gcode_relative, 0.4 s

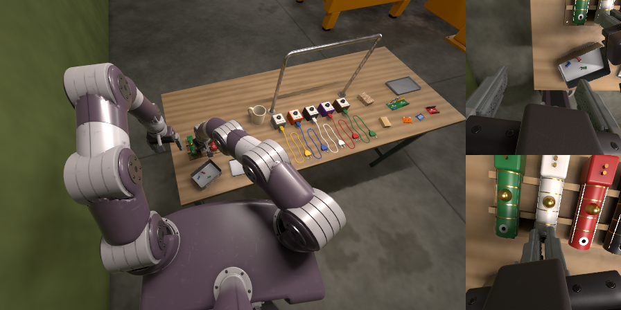R 549 89 68, 21 12 -97, 49 -87 0, 10. L 460 222 239, 0 0 -100, 0 -100 0, 94. Camera 8 -6 957, 47 -6 -88, -12 -99 0

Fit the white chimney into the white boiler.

T1 G91 G1 X0.0 Y-0.1 Z0.0 A0.0 B0.0 C0.0 S27.6
